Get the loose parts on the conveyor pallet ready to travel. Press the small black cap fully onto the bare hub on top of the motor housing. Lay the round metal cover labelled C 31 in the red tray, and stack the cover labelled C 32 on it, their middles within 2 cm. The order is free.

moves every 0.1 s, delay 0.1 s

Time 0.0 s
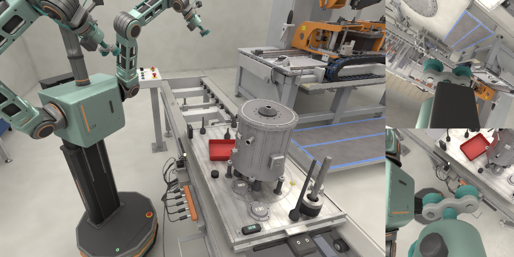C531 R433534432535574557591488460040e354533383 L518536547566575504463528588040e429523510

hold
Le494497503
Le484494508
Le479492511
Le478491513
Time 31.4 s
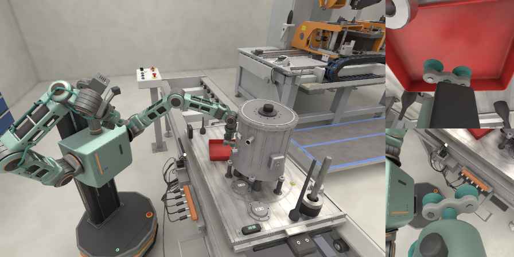C531 R433602432535574557591488460040e354601382 L557692520500600500407500537040e479617530

hold
L499512500500500500460
L499523500
L499528500
L499526499
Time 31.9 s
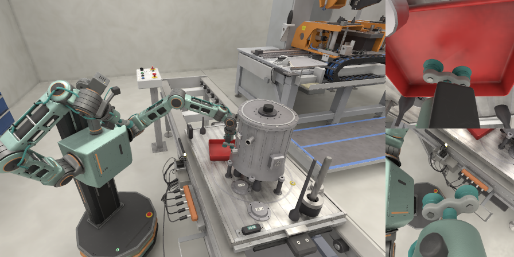C531 R432602432535574557591488460040e354601382 L556697520500600500407500537040e480618529

L499521499
L500515500
L500508500
hold
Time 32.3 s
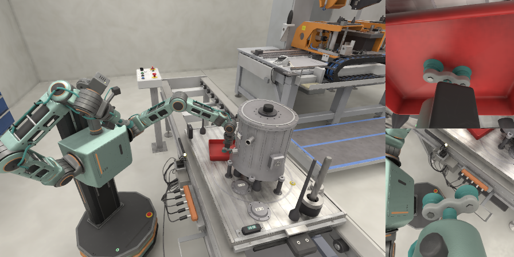C531 R432602432535574557591488460040e354601382 L556706519500600500407500537000e482622528

hold
L500505501
L499499500499499500500
L496491500499498500500
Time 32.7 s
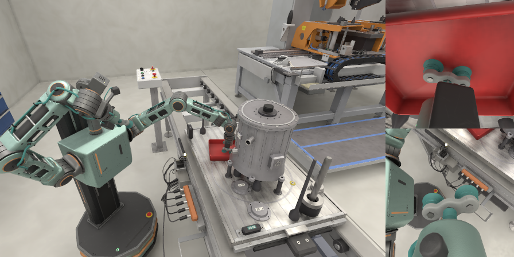C531 R432602432535574557591488460040e354601382 L556706519500600500407500537000e482622528

L490486499500496500500
L483486497500494500500
L476490495500491500500
L470495494500488500500
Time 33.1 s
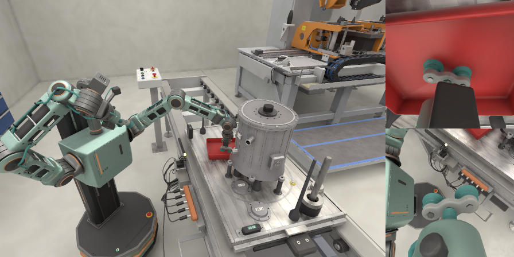C531 R433602432535574557591488460040e354601382 L552702519500600500405501531000e478616528

L464499493500486501500
L460499493500485501500
L459499493500485501500
L460499493500485501500
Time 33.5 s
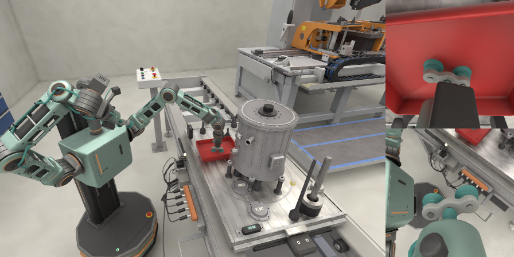C531 R433603432535574557591489460040e354601382 L537701516501600500401501511000e468606526

L464499493500486501500
L469500494500488501500
L473500495500490501500
L477500496500491502500
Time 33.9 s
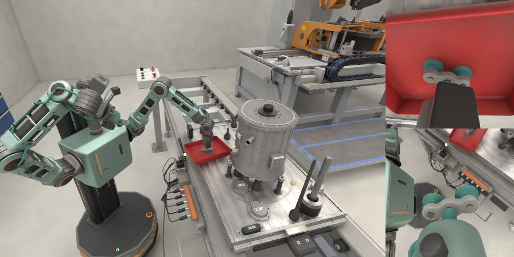C531 R432602432535574557591488460040e354601382 L521701513500600500401500489000e458598526

L481501497500492503500
L485504497499494503500
L491508498499497503500
L496509500499499503500
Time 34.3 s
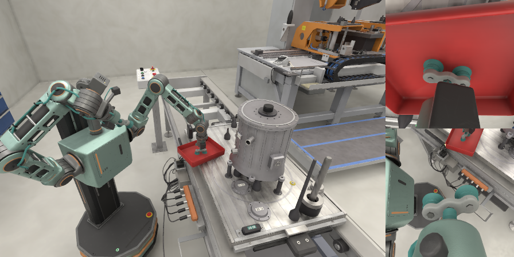C531 R432602432535574557591488460040e354601382 L512702512497600499403497477000e455596527

L499507500
L500504500500500501500
hold
hold
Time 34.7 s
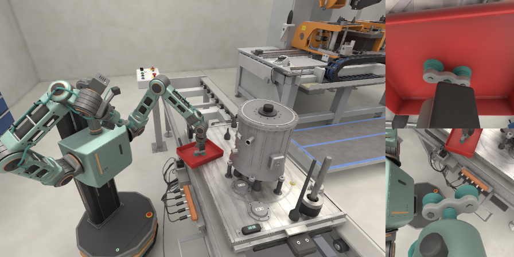C531 R432602432535574557591488460040e354601382 L511704512495600499403495477000e457597527

hold
R510519497495503500500 L500502500499500501530
R519538493489505499500 L500500500
R523545492487506499500 L500494500
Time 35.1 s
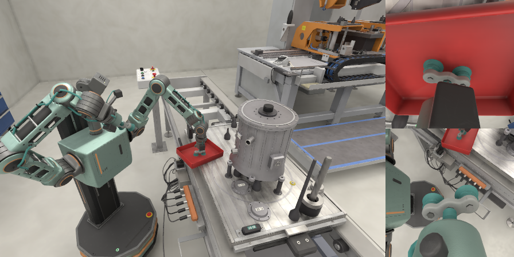C531 R435608431537577552590486458040e355601382 L511704512495600498403494477000e457597527

R523545492487507499500 L500485500
R521544492487507498500 L500473501500500500500
R521544491487507498500 L500465499500499499500
R521544492487507497500 L503469490499493496500
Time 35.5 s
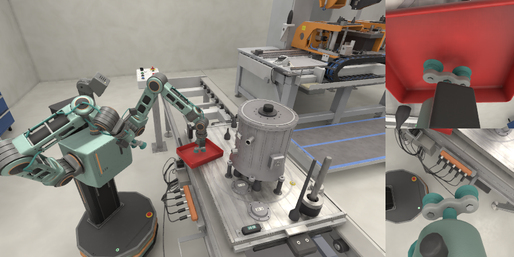C531 R445628427542585532585476453040e359603381 L511695512495600498403494477040e453594529

R522544492488507496500 L506478480498487493500
R522544492493506495500 L509487473497484492500
R521545491499505494500e516521482 L510492469496483491500
R521545491507503493500 L510496468495484492500
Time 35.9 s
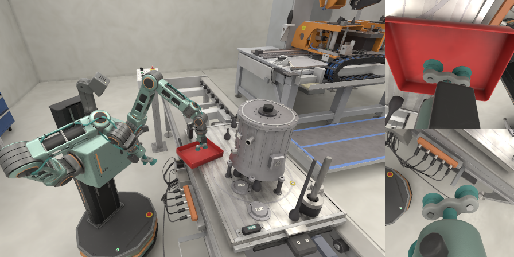C531 R456650423550585516578464448040e367608378 L514686501508600494411504455040e447591529

R521544492513501493500 L510497468493484492500
R520543493515500495500 L510498468492484492500
R517541494515499497500 L510498468492485493500
R513537494514499499500 L510499468493485492500
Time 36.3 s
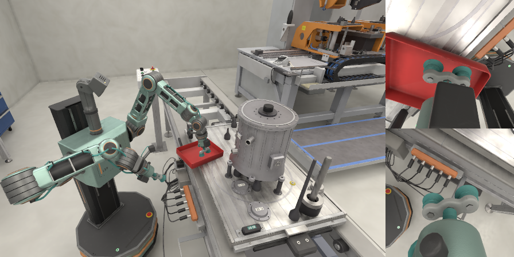C531 R465668420556576532575470441040e372624366 L519685487521597487425508435040e448592526

R510532495512499499500 L510499468494484491500
R505519497508499499500 L510499468495484491500
L510499468495484491500
R500500501 L510500469495484490500
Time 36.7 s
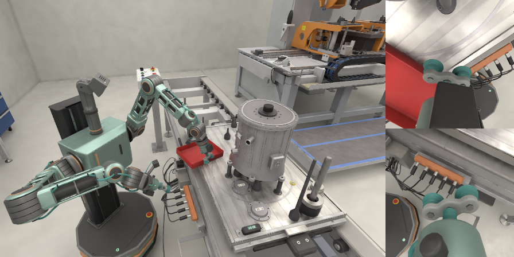C531 R467677419556572541576476439040e372632361 L522686474534593487441510420040e448593519

L511500469495485490500
L513500468495485490500
R500500499 L514501468495485490500
L515502469495484490500
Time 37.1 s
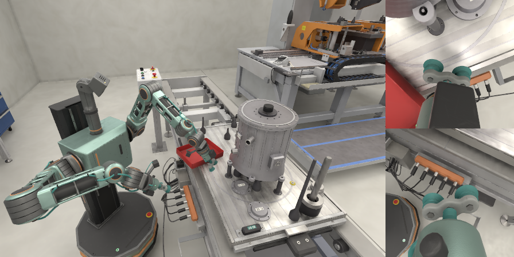C531 R467677419556572542576476439040e372633361 L528686460550586490463511408040e447598507

L517502470495484490500
L521503472495485490500
L525504476495485490500e511528474
L530507484495484490500e519532479
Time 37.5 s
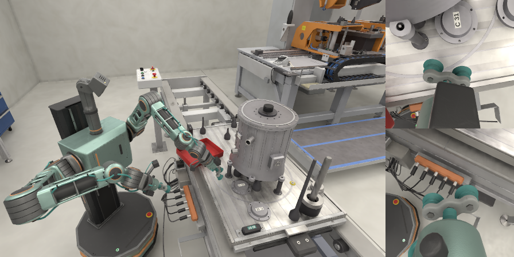C531 R467677419556572541576476439040e372633361 L537687446565576499491506401040e450610491

L533512491496484491500
L531519497497483493500
L524523499498484494500
L514515500499491496500
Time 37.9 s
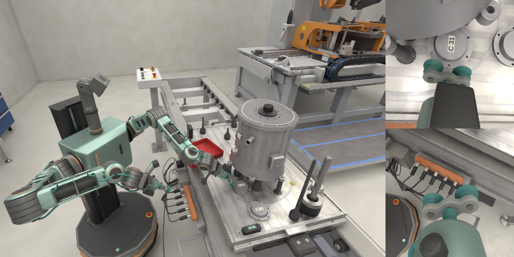C531 R467677419556572541576476439040e372633361 L549693443571570510513501401040e456622484

hold
L501500502
hold
L502501501500500500500
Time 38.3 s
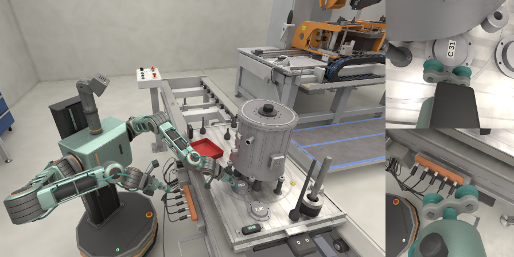C531 R467677419556572541576476439040e372633361 L551696443572568513518500402040e458629481

L510501502
L518501504
L523503505
L522505505
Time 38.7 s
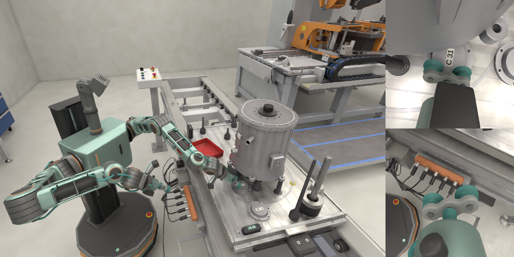C531 R467677419556572542576476439040e372633361 L557696444572568513518500402040e461632481

L513510503
L504515501
L500515500
L496513500
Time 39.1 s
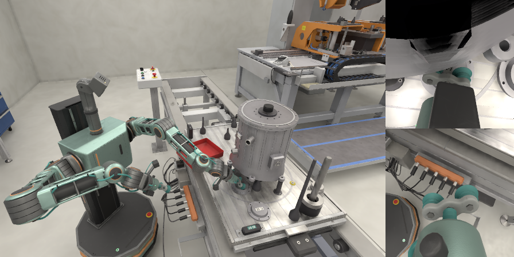C531 R467677419556572541576476439040e372633361 L561701445572568513518500402040e465638481

L484510498
L469509496
L461509495e486480499
L460509495e491483503
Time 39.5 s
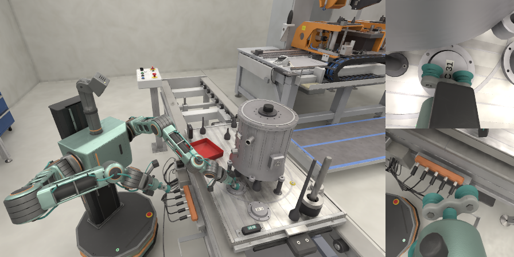C531 R467677419556572542576476439040e372633361 L551702444572568513518499402040e461631481

L460509495e492485504
L463508495e493488503
L476501496e498492504
L491493498e499494504
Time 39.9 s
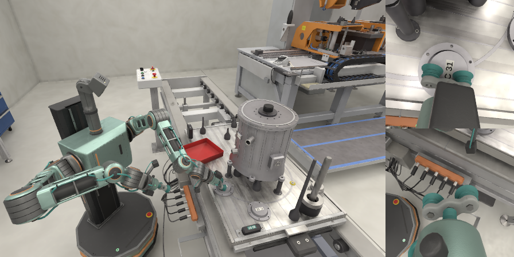C531 R467677419556572542576476439040e372633361 L537702443572568513518499402040e458625483

L499485499e497492503
L501480500
L503483497502505505500
L508489494504511510500
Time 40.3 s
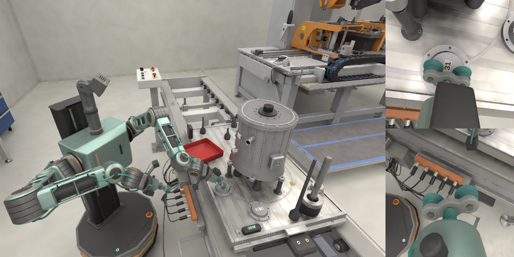C531 R467677419556572542576476439040e372633361 L537695442570570512515502401040e457621485

L512494494504514511500
L513496493504514511500
L512497492503515511500
L512499491502515510500
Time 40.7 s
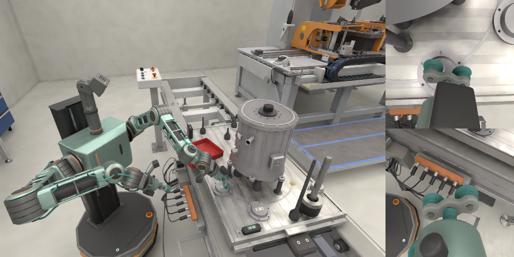C531 R467677419556572542576476439040e372633361 L542693439560580504496508400040e460621488

L512501493502515510500
L512503493502516510500
L512505492501516509500
L512506493500516508500
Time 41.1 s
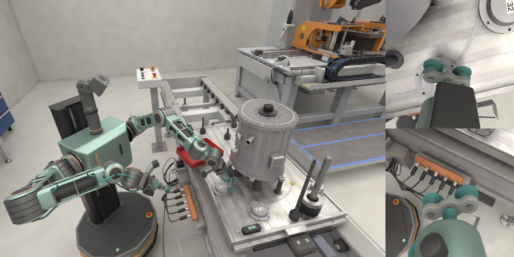C531 R467677419556572541576476439040e372633361 L548694435546589493469509405040e467627490

L511507493500517508500
L511508493499517508500
L510509494498517507500
L509509495498516506500
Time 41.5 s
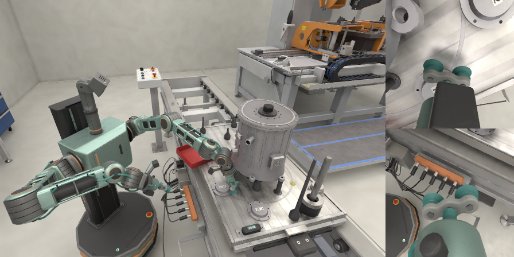C531 R467677419556572541576476439040e372633361 L552696432534593484448504415040e472634491

L506505497499510504500
L502502499
hold
hold
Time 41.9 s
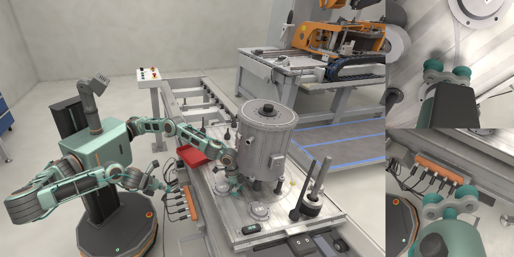C531 R467677419556572542576476439040e372633361 L554699431527594479438500422040e476640492

hold
hold
L500499499
L500499499
hold
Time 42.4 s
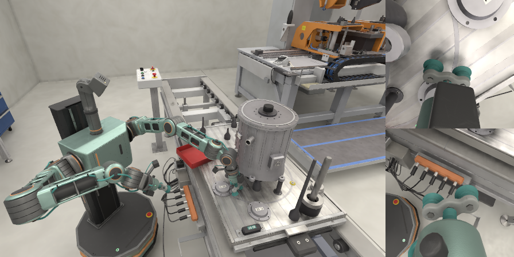C531 R467677419556572542576476439040e372633361 L554698431527594479438500422040e476640492

hold
L497510499
L494519498
L494520500
L495516502
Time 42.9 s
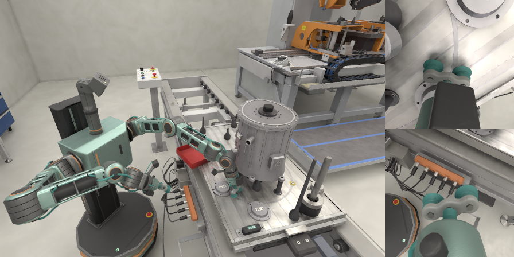C531 R467677419556572542576476439040e372633361 L552702431527594479438500422040e476641492

L493510505
L490504507
L489502505
L490502501
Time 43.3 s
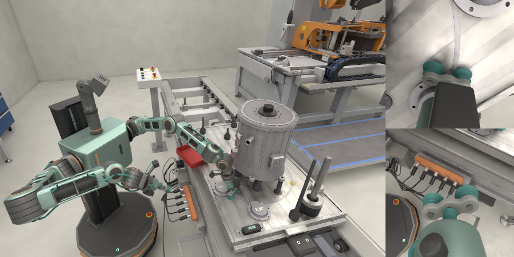C531 R467677419556572542576476439040e372633361 L549707432527594479438500422040e476637494

L492503498
hold
hold
R499499500 L493498499
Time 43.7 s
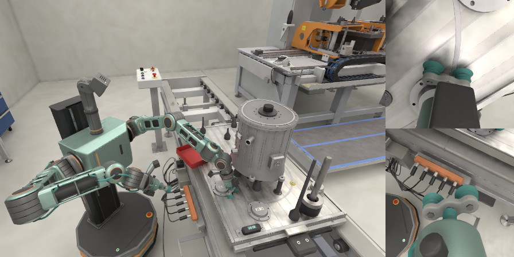C531 R468677419556572542576476439040e373633361 L548706433527594478438500422040e476635495

L493493500
L493488503
L492486508
L490489516
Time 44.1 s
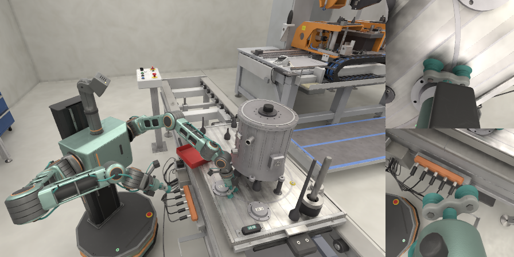C531 R468678419556572542576476439040e372633361 L548704433527594478437500422040e475633496

R497498501 L489495521
R498499500 L489499523
L489499524
L488499524
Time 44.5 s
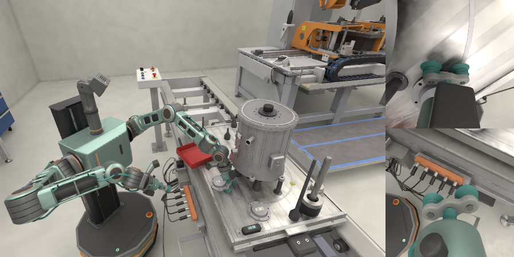C531 R468677419556572542576476439040e372633361 L546701442527594478437500422040e474624503

L488500523500501501500
L488502515500507501500
L488504507500513501500
L489507503501516501500
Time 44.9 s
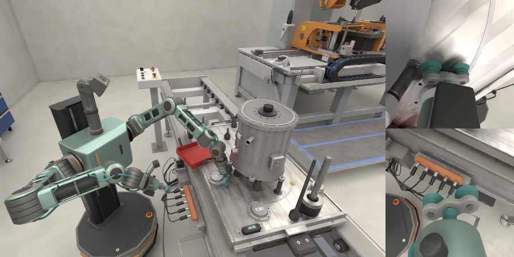C531 R468677419556572542576476439040e372633361 L543702451526594477434500425040e474619511

L491508502501517501500
L493506503500517500500
L494506504500517500500
L493505505500516500500
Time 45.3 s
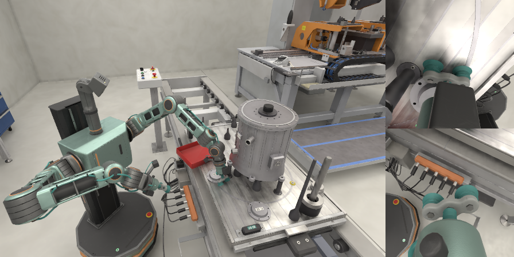C531 R467677419556572542576476439040e372633361 L540705452519594471417500444040e476619514

L491503506500517500500
L490502508500518500500
L490502509500518500500
L492502510500517500500
